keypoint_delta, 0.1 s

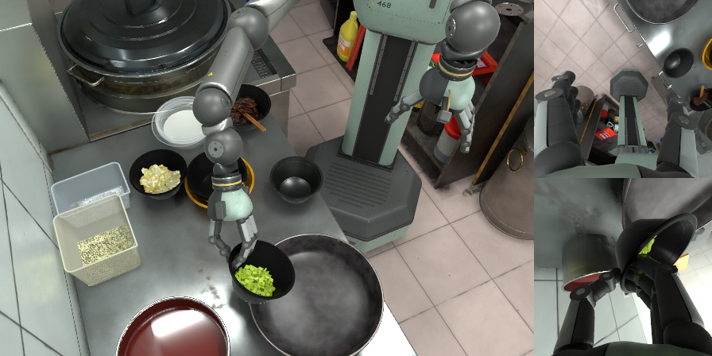R -68 880 421, 8 74 -66, 96 -23 -15, 0, tips 0 -10 144, 23 10 147, 0 6 145, -23 9 147. L 319 679 602, 0 100 0, -93 0 36, 126, tips 0 76 145, 23 -74 147, 0 -74 147, -23 -74 147. Camera 1067, 0 82 58, 100 0 0

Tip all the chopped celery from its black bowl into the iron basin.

R527508485487491490488497493t500512495i500490496m500495498r500490496 L501500500499500500499500500
